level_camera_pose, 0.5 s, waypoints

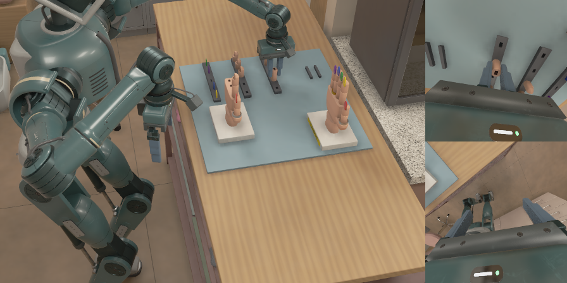R -117 996 1013, 0 100 0, -15 0 -99, 110. L 196 1281 1608, 1 100 0, -98 1 -20, 18. Base. Camera 2215, 0 70 71, 100 0 0
R471749503500600500485500401110 L549820652501600500402501480018 B500500500

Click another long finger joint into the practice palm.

L534796629501600499402500480000
